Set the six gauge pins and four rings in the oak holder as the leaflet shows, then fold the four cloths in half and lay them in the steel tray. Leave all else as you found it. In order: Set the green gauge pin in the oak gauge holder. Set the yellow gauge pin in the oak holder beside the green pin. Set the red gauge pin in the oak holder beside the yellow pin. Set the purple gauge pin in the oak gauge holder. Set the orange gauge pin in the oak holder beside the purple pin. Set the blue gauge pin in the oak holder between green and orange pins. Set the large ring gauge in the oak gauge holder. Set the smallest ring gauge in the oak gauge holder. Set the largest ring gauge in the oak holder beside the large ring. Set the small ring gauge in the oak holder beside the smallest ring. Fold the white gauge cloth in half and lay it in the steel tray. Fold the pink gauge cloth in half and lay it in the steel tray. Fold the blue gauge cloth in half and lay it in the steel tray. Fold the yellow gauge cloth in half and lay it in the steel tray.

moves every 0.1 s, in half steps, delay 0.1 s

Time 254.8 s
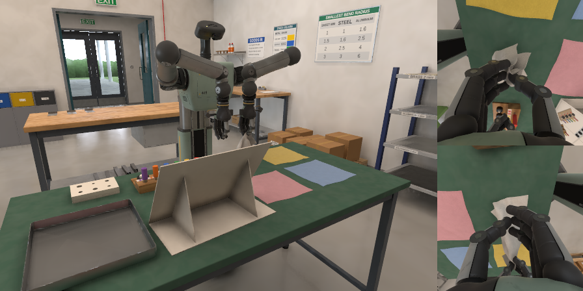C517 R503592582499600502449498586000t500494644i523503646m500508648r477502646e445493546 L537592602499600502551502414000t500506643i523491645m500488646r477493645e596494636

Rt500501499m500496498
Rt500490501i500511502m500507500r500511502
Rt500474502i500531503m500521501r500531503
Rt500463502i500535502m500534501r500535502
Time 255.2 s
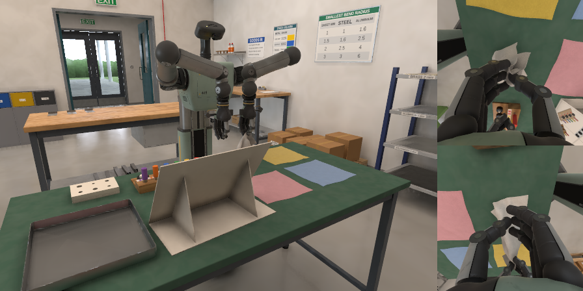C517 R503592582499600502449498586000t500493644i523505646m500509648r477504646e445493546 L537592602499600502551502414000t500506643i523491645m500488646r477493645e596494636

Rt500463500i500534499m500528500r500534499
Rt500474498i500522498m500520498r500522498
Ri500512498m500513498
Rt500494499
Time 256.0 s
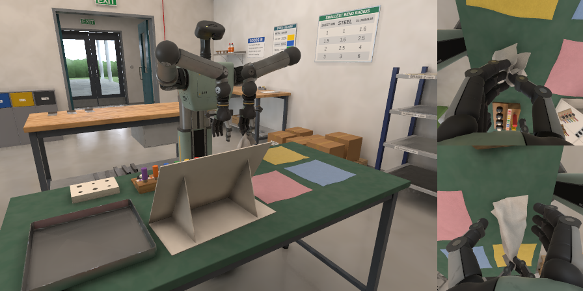C517 R503592582499600502449498586080t500450645i523548647m500548647r477548647e445493546 L537592602499600502551502414000t500506643i523491645m500488646r477493645e596494636

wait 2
R500500500t500501500 L501502504
R500502500m500499500 L503504503
R502506501i500499500r500499500 L507508504
R504508501 L512514505
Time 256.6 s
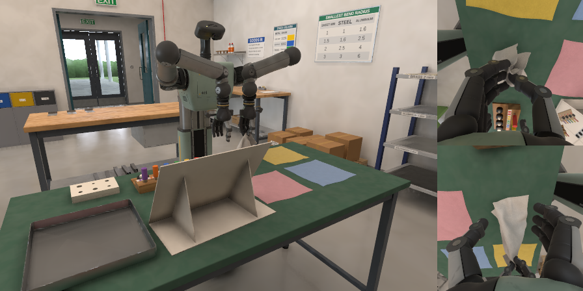C517 R503592582499600502450498586080t500450645i523548647m500548646r477548647e445493546 L537593602499600502551502414000t500506643i523491645m500488646r477493645e596495636

R506510500t500503500i500498500m500498500 L514518506
R508512498t500501500i500499500m500499500 L514520506
R508512498t500502500i500499500m500498500r500499500 L514522506
R508514498t500505500i500497500m500497500r500497500 L516526506
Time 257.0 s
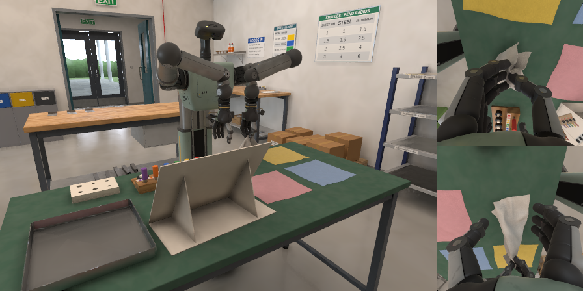C517 R505595581499600502449498586077t500452645i523547647m500547646r477547647e447495546 L540597603499600502551502414000t500506643i523491645m500488646r477493645e598498638

R510518497t500499500i500499500m500499500r500500499 L516526506
R512518497t500503500i500497500m500498500r500498500 L516524504
R512518497t500499500i500501500m500501500r500501500 L513524503e507512504
R512520497i500501500r500499500 L513526503e505510503
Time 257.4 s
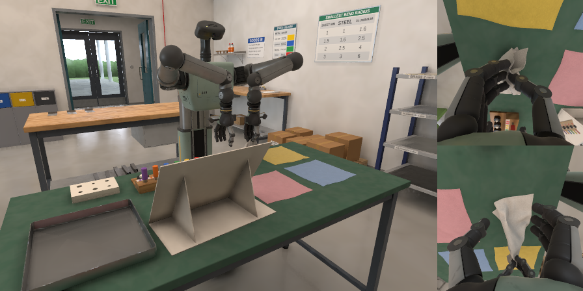C517 R507599580499600502450498586074t500453645i523545647m500545646r477546646e450497546 L544602604499600502551502414000t500506643i523491645m500488646r477493645e601502639

R512520497i500501500m500501500 L511522501e504514501
R512520497i500499500m500499500 L508522500
R512520497i500499500m500499500 L508526500
R512522499 L508528500
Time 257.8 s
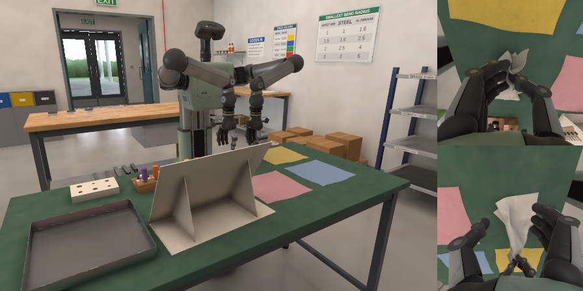C517 R510603579499600502450498586074t500453645i523545647m500545646r477545646e453500545 L547608603499600502551502414000t500506643i523491645m500488646r477493645e602504639

R512520497t500501500 L508528500
R510518497i500499500r500499500 L508530500
R508516498 L508528500
R508516498m500499500 L506528500
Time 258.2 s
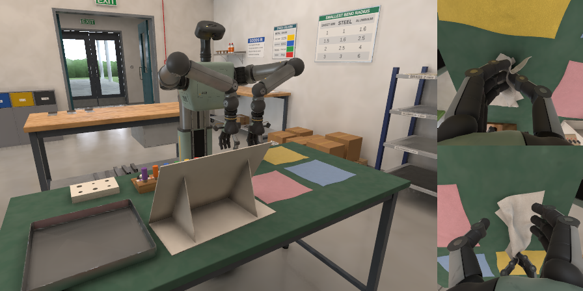C517 R513608578499600502449498586073t500454645i523545647m500545646r477545646e456504545 L549615603499600502551502414000t500506643i523491645m500488646r477493645e602509639

R508514498500498500500t500503500i500498500m500498500r500498500 L504526501
R508512498t500501500i500499500m500499500r500499500 L504524501
R506510498t500503500i500498500m500498500r500498500 L504520501
R504508499t500500499i500499500m500499500r500499500 L504516501
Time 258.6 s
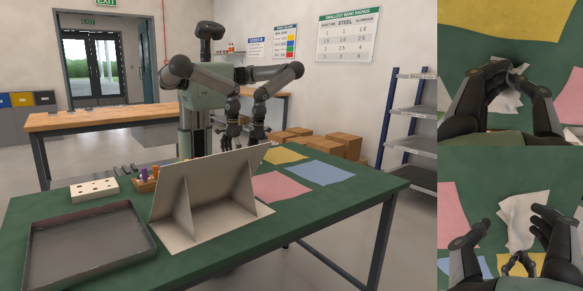C517 R515612577499600502449498586071t500455645i523544647m500544646r477544646e458506546 L551621603499600502551502414000t500506643i523491645m500488646r477493645e603513639

R502504501t500500499 L502510501
R501502502t500499500 L498506501
L498502501
R498500501
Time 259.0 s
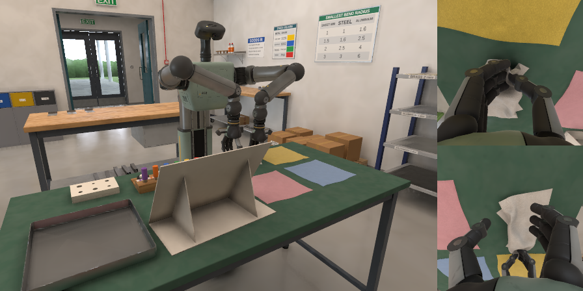C517 R516613577499600502449498586070t500455645i523543647m500543646r477543646e459507546 L552624603499600502551502414000t500506643i523491645m500488646r477493645e603515638

hold
hold
R500500500t500502500i500498500m500498500r500498500
R499504498t500504500
R498508494t500512499i500494500m500494500r500494500
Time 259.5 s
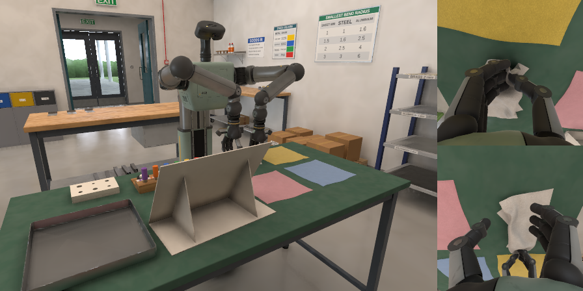C517 R516614577499600501449498586069t500455645i523542647m500542646r477542646e459507546 L552624603499600502551502414000t500506643i523491645m500488646r477493645e603515639

R500512492t500502500i500497500m500497500r500497500e502504499
R500516492t500503500i500496500m500496500r500496500e504504501
R500520494t500504500i500497500m500497500r500497500
R501522496t500501500i500499500m500499500r500499500
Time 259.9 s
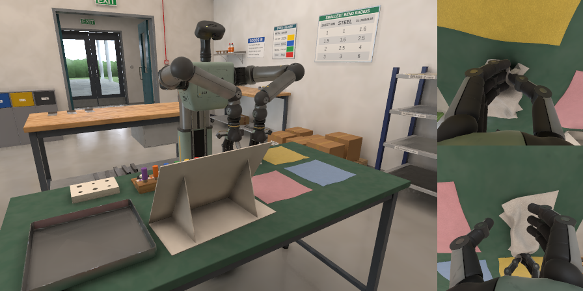C517 R516617575499600501449498586060t500461645i523538647m500538646r477538646e460508546 L552624603499600502551502414000t500506643i523491645m500488646r477493645e603515639

R501522496t500501500
R499524498t500509499i500495500m500495500r500495500
R498526501t500501500i500499500m500499500r500499500
R498526501t500503500i500498500m500498500r500498500
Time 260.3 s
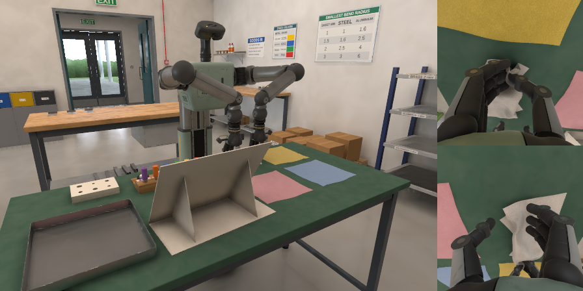C517 R516623574499600502449498586052t500466644i523535647m500535646r477535646e461512545 L552624603499600502551502414000t500506643i523491645m500488646r477493645e603515639

R498524501t500497500
R499522502
R499520502
R499516502
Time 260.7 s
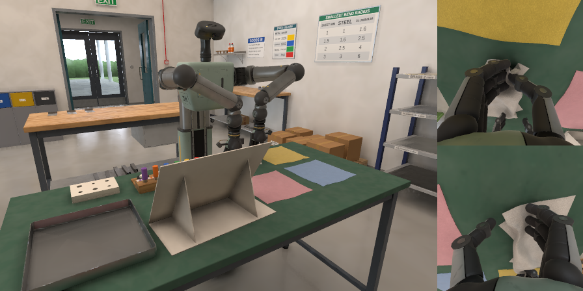C517 R516628574499600501449498586053t500464644i523535647m500535646r477535647e462516545 L552624603499600502551502414000t500506643i523491645m500488646r477493645e603515639

R498514501
R498510501
hold
R499500502
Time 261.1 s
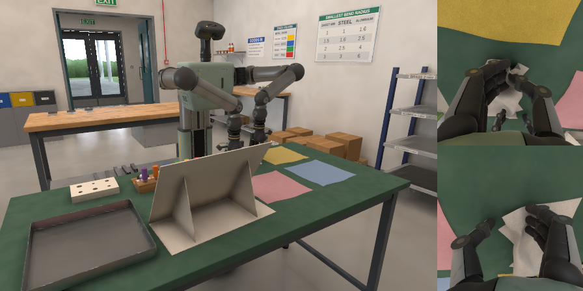C517 R516631574499600501449498586053t500464644i523535647m500535646r477535647e462518545 L552624603499600502551502414000t500506643i523491645m500488646r477493645e603515639

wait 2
Rt500501500i500498500m500498500r500498500
Rt500503500i500499500m500499500r500499500
Rt500508499i500496499m500496499r500496499
Rt500514498i500493499m500493499r500493499
Rt500512498i500493499
Rt500497501i500500501m500500501r500500501
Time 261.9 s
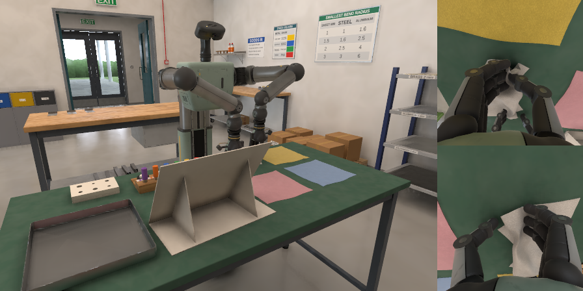C517 R516631574499600501449498586037t500474643i523529646m500529646r477529646e462519545 L552624603499600502551502414000t500506643i523491645m500488646r477493645e603515639

Rt500494502i500501501m500501501r500501501
hold
Rt500499501i500499501m500499500r500499500
Rr500498500
Rt500501500
Ri500499500r500499500
Rt500506498i500496499m500497499r500497499
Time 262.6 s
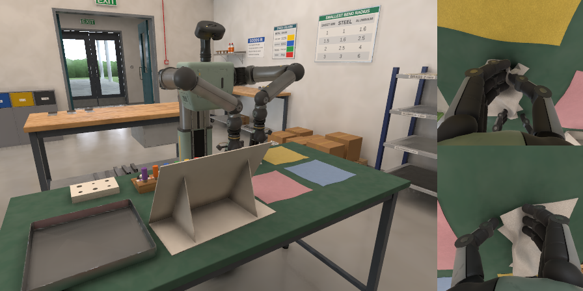C517 R516631574499600501449498586041t500470645i523529647m500529646r477529647e462518545 L552624603499600502551502414000t500506643i523491645m500488646r477493645e603515639

Rt500514497i500492499m500493499r500493499
Rt500521493i500488497m500489497r500489497
Rt500519494i500488497m500489498r500489498
Rt500493503i500501501m500502501r500501501
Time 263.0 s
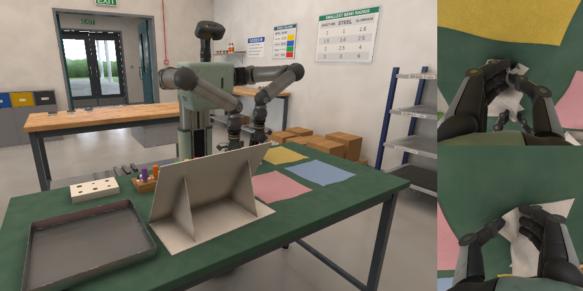C517 R516631574499600501449498586019t500485641i523521645m500521645r477521645e462519545 L552624603499600502551502414000t500506643i523491645m500488646r477493645e603515639

Rm500505502
Rt500485505m500505502
Rt500493502
Rt500498501i500502501m500500501r500500501
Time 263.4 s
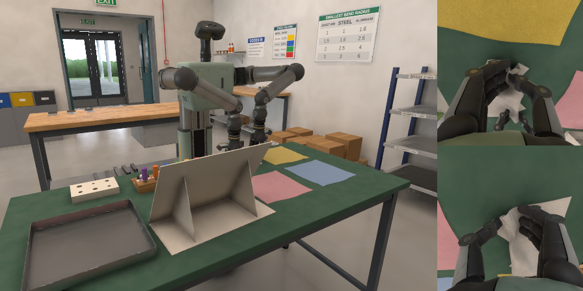C517 R516631574499600501449498586029t500477644i523522646m500524646r477524646e462518545 L552624603499600502551502414000t500506643i523491645m500488646r477493645e603515639

Rt500499501i500502501
Rt500501500i500500501m500499500r500499500
Rt500502500i500499500m500498500r500498500
Rt500508498i500496499m500495499r500495499
Rt500512496i500493498m500493498r500493498
Rt500513496i500492498m500493498r500493498
hold
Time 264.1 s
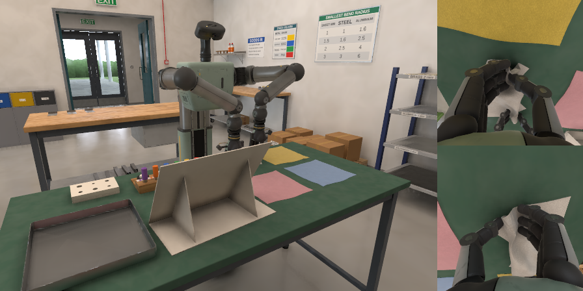C517 R516631574499600501449498586017t500484643i523518646m500519646r477518646e462519545 L552624603499600502551502414000t500506643i523491645m500488646r477493645e603515639

Rt500505499m500496500r500497500
Rt500501500i500498500
Rt500500501r500498500
hold
Rt500498501i500500501m500499500r500499500
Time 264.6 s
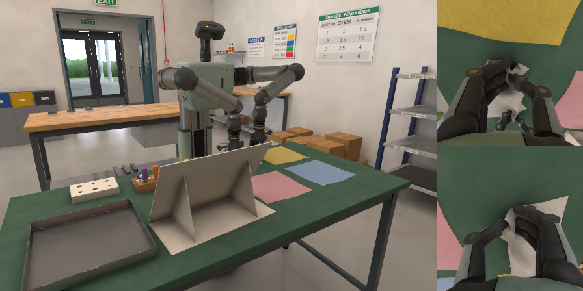C517 R516631574499600501449498586008t500489642i523514645m500515645r477514645e462519545 L552624603499600502551502414000t500506643i523491645m500488646r477493645e603515639

Rt500497502m500500501r500500501
Rt500497502i500501501
Rt500497502
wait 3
Rt500501500i500500501
R498498501t500504499i500498500m500498500r500498500
Rt500507497i500496499m500496499r500496499
R498496501t500508497i500496499m500495499r500495499
Ri500496499
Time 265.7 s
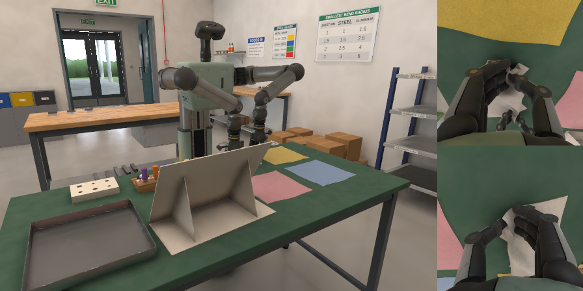C517 R516631574499600501449498586008t500488644i523513646m500514646r477514646e462518545 L552624603499600502551502414000t500506643i523491645m500488646r477493645e603515639

Rm500496499r500497499
Rt500504499i500498500r500497499
Ri500498500m500496499
hold
Rr500498500
Rt500504499i500499500m500495499r500497500
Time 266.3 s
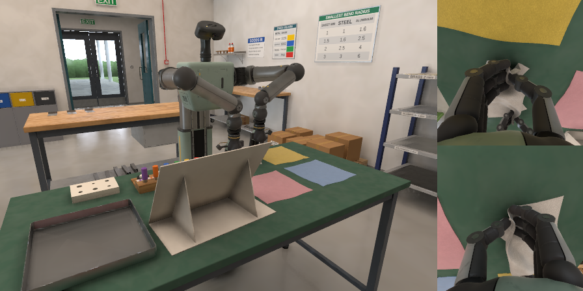C517 R516631574499600501449498586002t500493643i523507645m500512646r477509646e462518545 L552624603499600502551502414000t500506643i523491645m500488646r477493645e603515639

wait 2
Rt500505498i500498500m500494498r500497499
hold
R499496502 L498498501
R498492501m500493498
R498488499t500505498 L498498499
R496484499 L497496497
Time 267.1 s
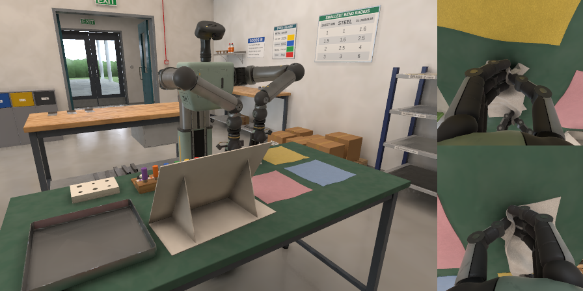C517 R516630574499600501449498586001t500493643i523505645m500512647r477508645e462518545 L552624602499600502551502414000t500506643i523491645m500488646r477493645e603515638

R496480499 L497496497
R493478498 L497496497
R493478498r500498499 L496494495
R493476498 L496490493
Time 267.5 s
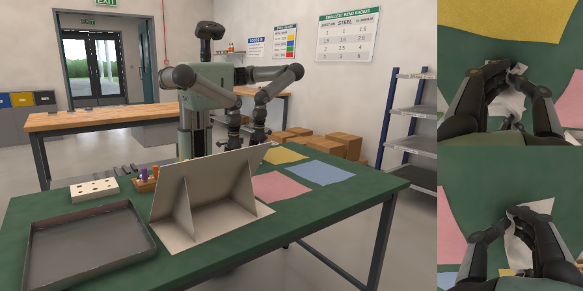C517 R516626573499600501449498586001t500493643i523505645m500512647r477507645e460515545 L551624602499600502551502414000t500506643i523491645m500488646r477493645e603515638

R493476498 L496484493
R493474498 L496480495e495482495
R491470496 L498474492
R491466496 L498470492
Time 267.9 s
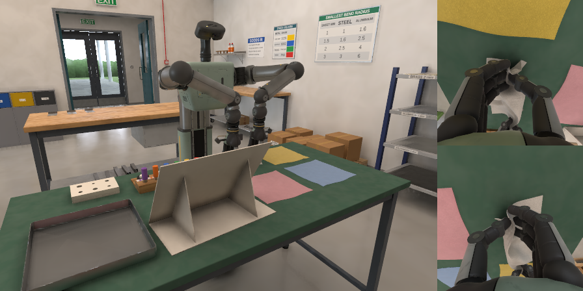C517 R514621572499600501449498586001t500493643i523505645m500512647r477507645e458512545 L551621600499600502551502414000t500506643i523491645m500488646r477493645e602513637

R491464496t500505498 L496466493
R493462496 L495462491
R493460496e484468502 L495460491
R491458496i500499500 L496460493
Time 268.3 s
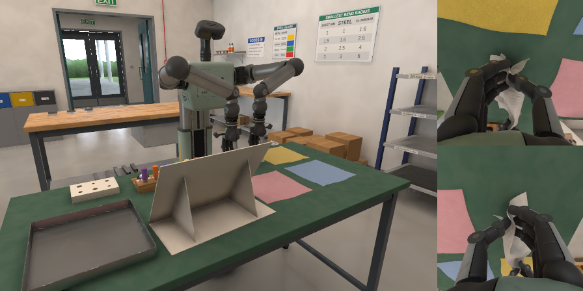C517 R513613571499600502449498586001t500493643i523505645m500512647r477507645e454507544 L550613598499600502551502414000t500506643i523491645m500488646r477493645e601508637

R491458498 L496460493
R493458496 L496458493
R493460496 L496458493
R491460498 L498458492
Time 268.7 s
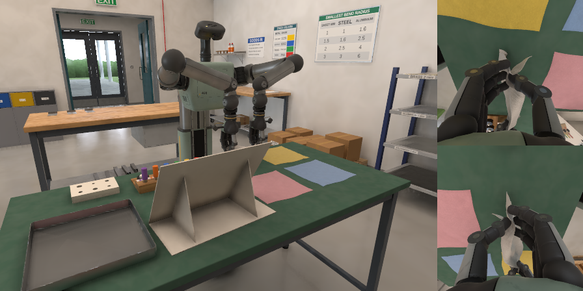C517 R511604570499600501449498586001t500493643i523505645m500512647r477507645e451500545 L550605596499600502551502414000t500506643i523491645m500488646r477493645e601503638

R493460498 L496460493e492472502
R493464498 L496464495
R493468498 L496468495
R494472500 L498470494e492476502
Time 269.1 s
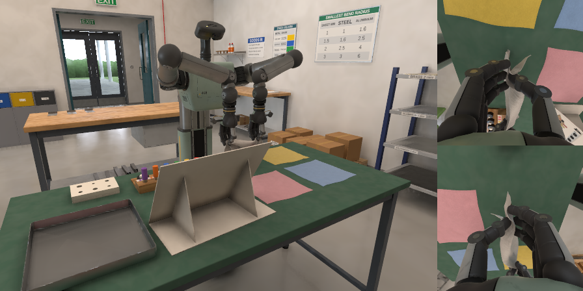C517 R510596569499600501449498586001t500493643i523505645m500512647r477507645e447495546 L549596594499600502551502414000t500506643i523491645m500488646r477493645e599497639

R496474499 L499474496e488466503
R496478499 L498478499e488470503
R496486499 L498484499e492484500
R498492501 L500490500
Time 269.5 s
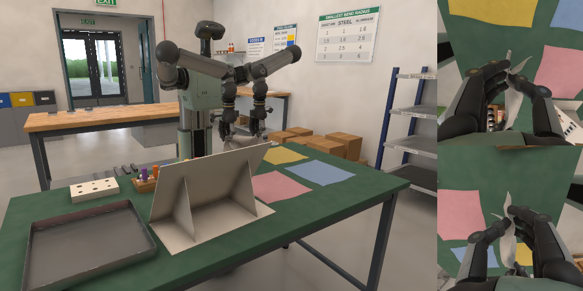C517 R509591569499600502449498586001t500493643i523505645m500512647r477507645e445492546 L549591593499600502551502414000t500506643i523491645m500488646r477493645e597491640

L500496500
R501498502
hold
hold
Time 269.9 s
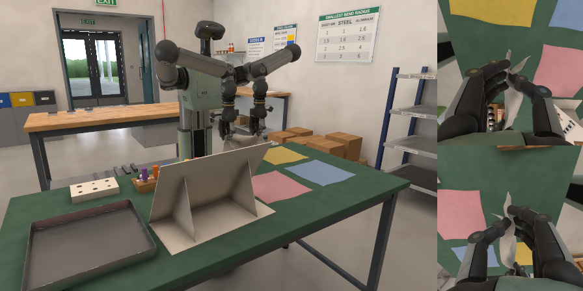C517 R509590568499600502449498586001t500493643i523505645m500512647r477507645e444492546 L549590592499600502551502414000t500506643i523491645m500488646r477493645e597490640

hold
L499498502
hold
hold
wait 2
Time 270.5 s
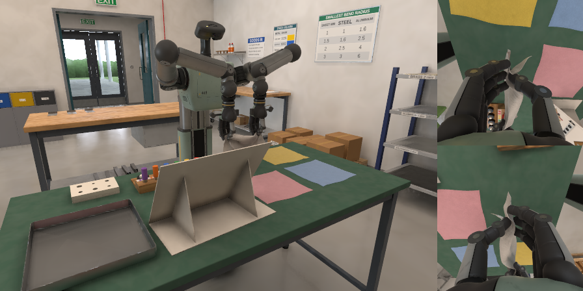C517 R509590568499600502449498586001t500493643i523505645m500512647r477507645e444492547 L549590592499600502551502414000t500506643i523491645m500488646r477493645e597490640

R499496498498500499500 L499498498
R498496494 L500496494498500499500
R501496487495500497500 L501496487495500497500
R500494479493500496500 L501494481493500496500
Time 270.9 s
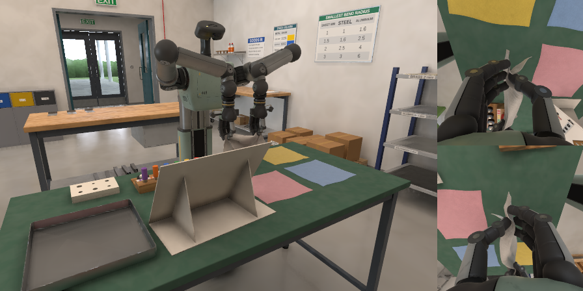C517 R509589567500600500449500586001t500493643i523505645m500512647r477507645e444491547 L549589591500600501551501414000t500506643i523491645m500488646r477493645e597490640

R501492473492500494500 L501492473490500494500
R502492470492500494500 L502490468490502494500
R504490463490500493500 L502490464490502493500
R504490462488500493500 L504490462488500493500
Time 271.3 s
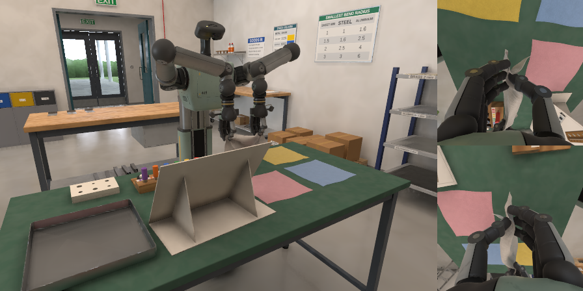C517 R510588560504600494449507586001t500493643i523505645m500512647r477507645e441491546 L550588584504600494551493414000t500506643i523491645m500488646r477493645e595489638

R503488460486500494500 L503490460486500494500
R505488459485500492500e488490503 L503488460485500492500
R505488457485500492500 L505488457485500492500
R505488457487500491500r500498500 L505490457485500492500
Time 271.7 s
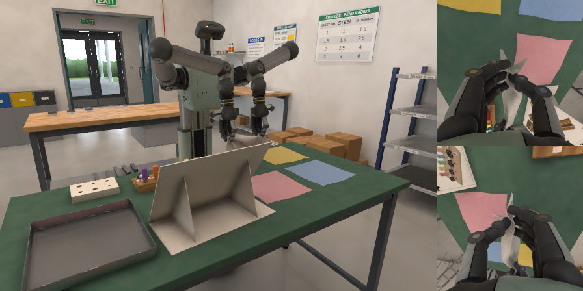C517 R511586551510598484450519584001t500493643i523505645m500512647r477507645e438489547 L551586575509598484550482415000t500506643i523491645m500488646r477493645e592488636

R505490457487502491500 L505490457487500491500e481492485
R503490460488500493500 L503490460488500493500
R502490464488500493500t500506498 L502490464488500493500
R505490467488500493500 L504490470490500493500
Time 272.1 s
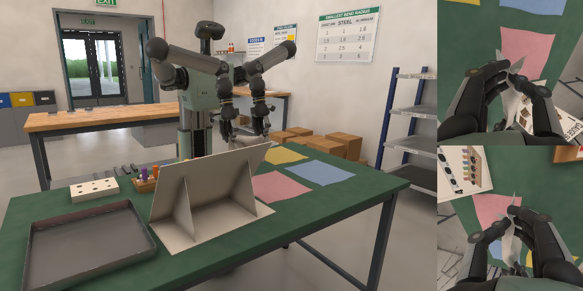C517 R512584541515596475451529582001t500493643i523505645m500512647r477507646e435489547 L553584565515596475549471418000t500506643i523491645m500488646r477493645e588487633

R505492474490500494500m500493497r500498499 L503492474490500494500
R503494481493500496500m500492497 L502494479491500496500
R503494487495500497500i500499499 L503496487
R500496492 L502496493498500499500
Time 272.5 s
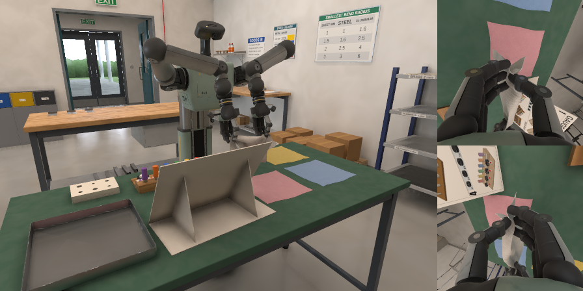C517 R513582535519593469452536580001t500493643i523505645m500512647r477506645e433489546 L553582559518593469547464420000t500506643i523491645m500488646r477493645e586486630

R499498498498500499500 L499496498498500499500
hold
L499498502
hold
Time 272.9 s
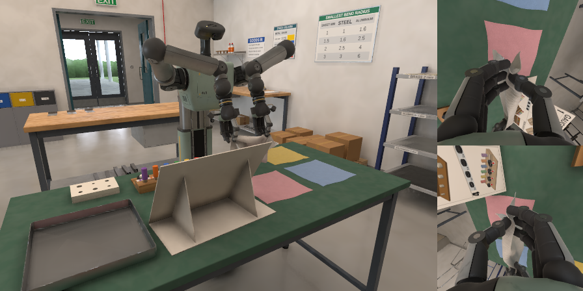C517 R513582534519593468453538580001t500493643i523504644m500512647r477506645e432490546 L554582558519593468547462420000t500506643i523491645m500488646r477493645e586486630

hold
hold
R501498502
hold
